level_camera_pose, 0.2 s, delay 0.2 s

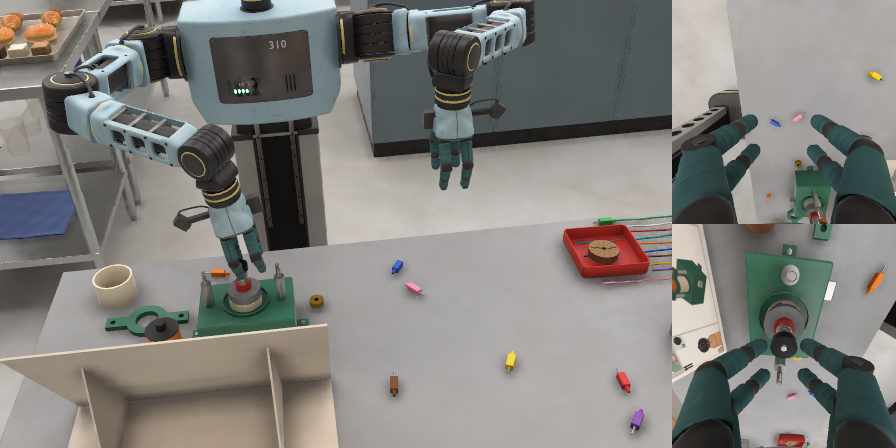R -194 726 947, 16 99 3, -20 0 98, 33, tips 19 -25 131, 19 25 131, -19 23 131, -19 -24 130. L 165 649 1080, 0 100 0, 8 0 -100, 54, tips 19 35 131, 19 -35 131, -19 -35 131, -19 34 131. Base. Camera 885, -3 57 82, 100 6 0
R452681487516599503480500598033t500500500i500500500m500500500r500500500 L541662520500600500508500400054t500500500i500500500m500500500r500500500 B500500500

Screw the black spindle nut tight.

R449681490505599516404500528033m500502501r500499500 Lt500499500
